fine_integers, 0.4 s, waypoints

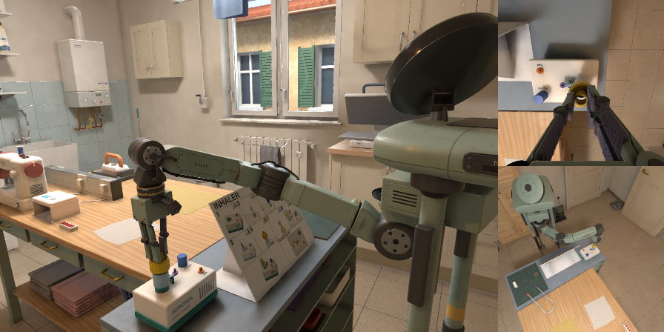R 585 499 993, 0 -1 -100, -26 96 -1, 20. Base. Camera -123 807 1382, 73 -64 -24, -66 -75 -3
58539,49939,99283,4192,-31115,148,1992,0,0,0

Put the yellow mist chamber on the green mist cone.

58524,49947,98831,4131,-31125,143,0,-7,6,-1
